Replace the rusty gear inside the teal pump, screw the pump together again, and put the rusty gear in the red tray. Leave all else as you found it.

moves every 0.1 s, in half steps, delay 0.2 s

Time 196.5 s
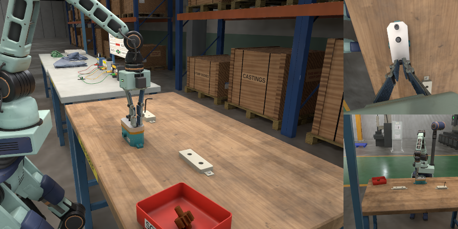C518 R469583486500600500586500550013e397464477

R501500502499616498500
R503500500499616498500
R503500500499614498500
R503500500499616498500
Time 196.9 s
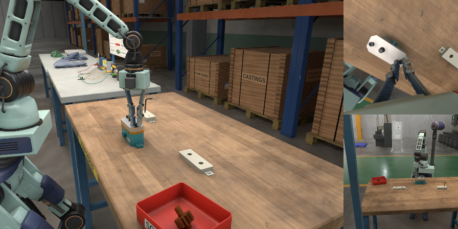C518 R468583486500600500594500465012e397464480

R504500502499616498500
R504500502499616498500
R504500499499614498500
R504500499499616498500
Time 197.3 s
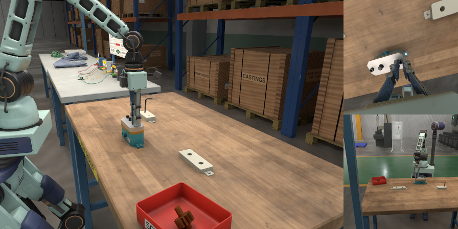C518 R468584486499600500533500406012e397464482

R504500499499614498500
R504500499497618500500
R504500499497616500500
R504500499497616500500
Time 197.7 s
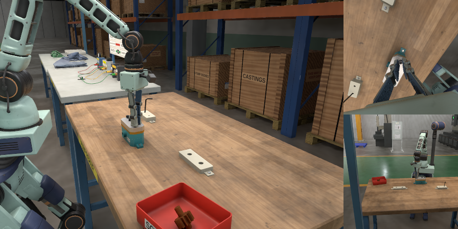C518 R468584487499600501450500413012e396464485

R503500498497614500500
R503498498497616500500
R503498498499616498500
R502498499499614498500
